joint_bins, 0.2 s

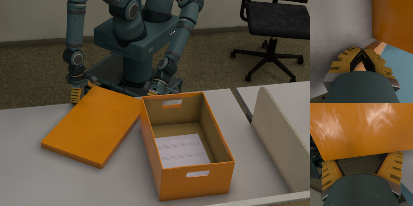R joints 93 21 8 122 21 19 -115, 130 -574 9, 20 3 -98, 16 -99 0, 87. L joints -38 89 25 67 5 1 34, 414 -490 26, 7 -81 -59, 9 -58 81, 0. Torso joints 14. Camera 1230 -1840 1272, -40 68 -61, 84 54 5

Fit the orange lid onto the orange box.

128 128 128 128 128 128 128 254 128 128 128 127 128 128 128 0 128
